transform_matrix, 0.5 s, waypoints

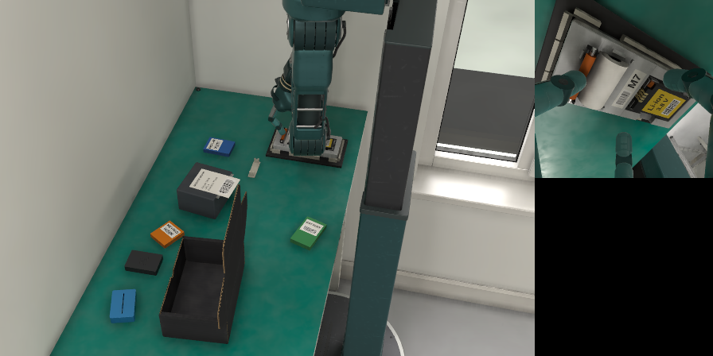R 160 -298 67, -25 0 -97, -97 0 25, 82, tips 0 -48 151, 43 25 152, -44 25 152. Base. Camera -120 1250 1340, 17 -71 -68, -97 -23 0
matrix: 0.000 -0.968 -0.253 0.160 -1.000 0.001 -0.005 -0.298 0.005 0.253 -0.968 0.067; gripper: 0.082; thumb: 0.000 -0.048 0.151; index: 0.043 0.025 0.152; middle: -0.044 0.025 0.152
base: 0.000 0.000 0.000

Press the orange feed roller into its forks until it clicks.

matrix: -0.002 -0.962 -0.272 0.156 -1.000 0.001 0.003 -0.297 -0.003 0.272 -0.962 0.085; gripper: 0.085; thumb: 0.000 -0.052 0.153; index: 0.043 0.025 0.153; middle: -0.044 0.026 0.152
base: 0.000 0.000 -0.001
